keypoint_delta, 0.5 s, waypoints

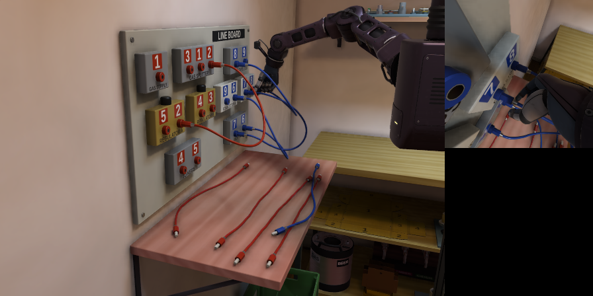R 127 263 1536, -57 78 -26, 31 50 81, 10, tips 12 23 105, 13 56 105, 6 37 59, -8 34 53, -18 33 49. Base. Camera 547, 0 30 95, 100 0 0

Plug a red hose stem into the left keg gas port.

R508488504499498496501502504t500498500i499502500m499500503r500500502l500500501 B500500500
